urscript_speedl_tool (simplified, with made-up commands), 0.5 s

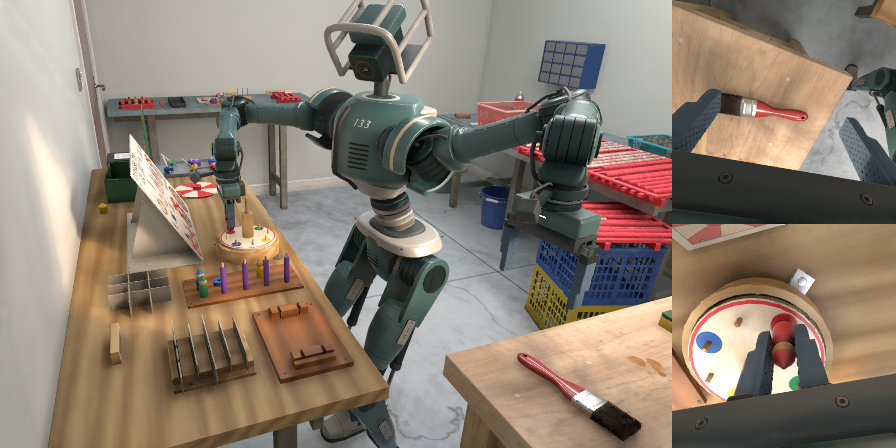R -283 561 1270, 0 100 1, -36 -1 93, 20. L 309 357 625, 0 100 0, -50 0 87, 110. Base. Camera 642, 1 40 91, 100 -3 0

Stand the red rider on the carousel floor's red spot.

right: speedl(in_tool([0.000, 0.000, 0.021, 0.00, 0.00, 0.00]), a=5)
right: rq_move(255)
left: speedl(in_tool([0.000, 0.000, 0.000, 0.00, 0.00, 0.00]), a=5)
left: rq_move(0)
set_base([0.000, 0.000, 0.000])
